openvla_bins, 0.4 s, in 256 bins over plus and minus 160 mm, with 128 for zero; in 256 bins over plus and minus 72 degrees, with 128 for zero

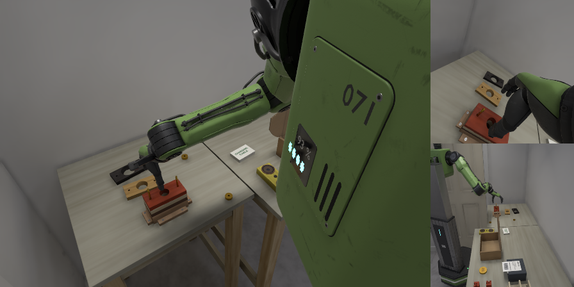R -175 91 753, 0 77 64, -55 -54 64, 79, tips 15 0 125, 21 94 126, 4 94 125, -12 94 122. Base. Camera 686, -2 -78 -62

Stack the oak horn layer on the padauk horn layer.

85 102 157 135 130 133 212 128 128 128 128 128 128 128 128 128 128 128 128 128 128 128
